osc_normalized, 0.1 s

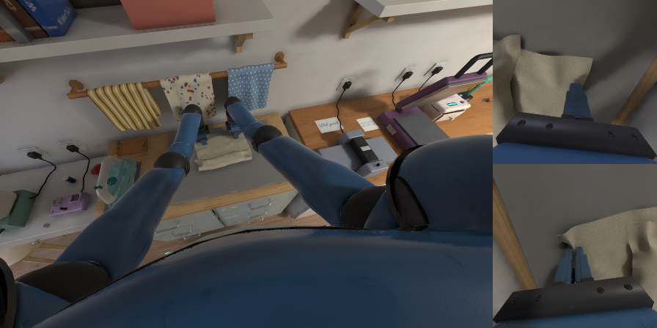R 686 -90 877, 0 0 -100, -100 -7 0, 9. L 679 90 877, 1 0 -100, 100 8 1, 0. Base. Camera 93 -15 1629, 47 -11 -88, -23 -97 0

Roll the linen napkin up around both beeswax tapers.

[0.000, 0.000, 0.000, 0.000, 0.000, 0.000, 0.86, 0.000, 0.000, 0.000, 0.000, 0.000, 0.000, 1.00, 0.000, 0.000, 0.000]
